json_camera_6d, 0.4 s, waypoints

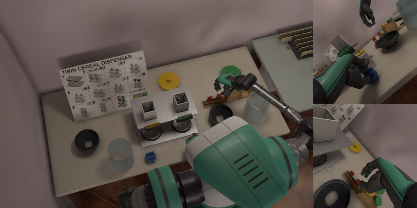R 318 -66 1826, -4 49 87, -62 -70 36, 15, tips 15 32 124, 24 61 125, 7 62 125, -10 40 66, -21 39 59. L 193 193 1798, -3 9 100, 8 99 -9, 16, tips 15 -32 125, 24 -62 126, 6 -62 125, -10 -40 66, -22 -39 59. Base. Camera 2464, -2 -50 -86
{"right": {"position": [0.318, -0.066, 1.826], "rotation": [-0.787, 0.520, -0.332, -0.616, -0.698, 0.365], "gripper": 0.015, "thumb": [0.015, 0.032, 0.124], "index": [0.024, 0.061, 0.125], "middle": [0.007, 0.062, 0.125], "ring": [-0.010, 0.040, 0.066], "little": [-0.021, 0.039, 0.059]}, "left": {"position": [0.193, 0.193, 1.798], "rotation": [0.996, -0.078, 0.036, 0.081, 0.993, -0.088], "gripper": 0.016, "thumb": [0.015, -0.032, 0.125], "index": [0.024, -0.062, 0.126], "middle": [0.006, -0.062, 0.125], "ring": [-0.010, -0.040, 0.066], "little": [-0.022, -0.039, 0.059]}, "base": [0.000, 0.000, 0.000]}

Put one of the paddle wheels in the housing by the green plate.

{"right": {"position": [0.317, -0.066, 1.825], "rotation": [-0.787, 0.520, -0.332, -0.616, -0.698, 0.365], "gripper": 0.015, "thumb": [0.015, 0.032, 0.124], "index": [0.024, 0.061, 0.125], "middle": [0.007, 0.062, 0.125], "ring": [-0.010, 0.040, 0.066], "little": [-0.021, 0.039, 0.059]}, "left": {"position": [0.193, 0.194, 1.802], "rotation": [0.996, -0.080, 0.032, 0.082, 0.992, -0.096], "gripper": 0.009, "thumb": [0.015, -0.036, 0.125], "index": [0.024, -0.057, 0.126], "middle": [0.006, -0.058, 0.125], "ring": [-0.010, -0.040, 0.066], "little": [-0.022, -0.039, 0.060]}, "base": [0.001, 0.000, 0.000]}
